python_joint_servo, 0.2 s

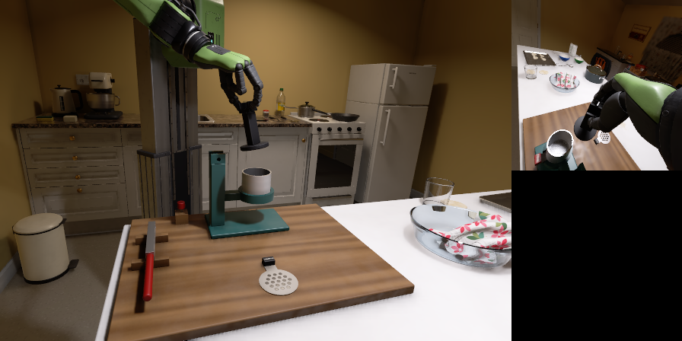R joints -32 108 122 -16 117, 491 -298 334, 23 30 -93, 97 4 25, 24, tips 15 27 124, 23 65 125, 6 65 125, -10 43 56. Torso joints 909. Base. Camera 873 -833 383, -53 80 -29, 83 56 4
arm.servo_j([-0.567, 1.881, 2.130, -0.281, 2.044])
arm.gripper.move(0.024)
arm.move_thumb(0.015, 0.027, 0.124)
arm.move_index(0.023, 0.065, 0.125)
arm.move_middle(0.006, 0.065, 0.125)
arm.move_ring(-0.010, 0.043, 0.056)
torso.move(0.909)
base.move(0.000, 0.000, 0.000)

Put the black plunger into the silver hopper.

arm.servo_j([-0.529, 1.629, 2.244, -0.508, 1.869])
arm.gripper.move(0.009)
arm.move_thumb(0.016, 0.039, 0.121)
arm.move_index(0.023, 0.060, 0.124)
arm.move_middle(0.006, 0.059, 0.123)
